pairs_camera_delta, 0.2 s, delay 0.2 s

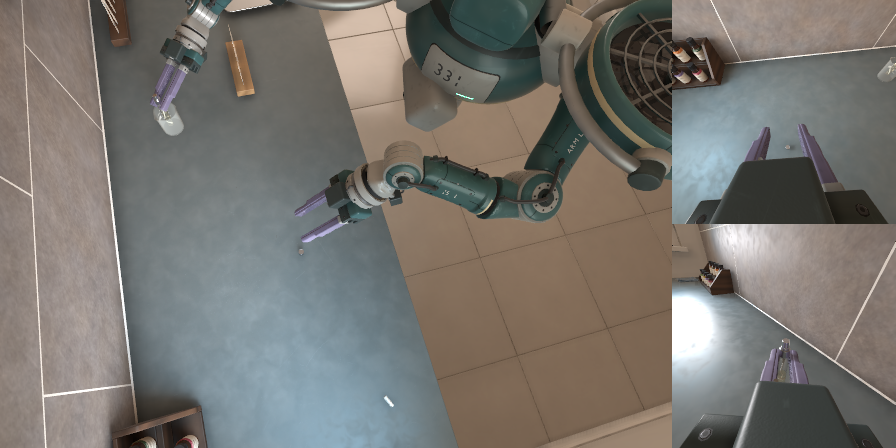R -399 -274 941, -44 90 3, -89 -44 9, 14. L -57 0 763, -69 39 61, -26 -92 29, 40. Camera 931, 7 -31 -95

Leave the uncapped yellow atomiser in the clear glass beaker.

R: position x=-1 y=+5 z=+14 rotation rx=+0.2 ry=+0.1 rz=+0.2 grip=-14 | L: position x=+0 y=+0 z=+0
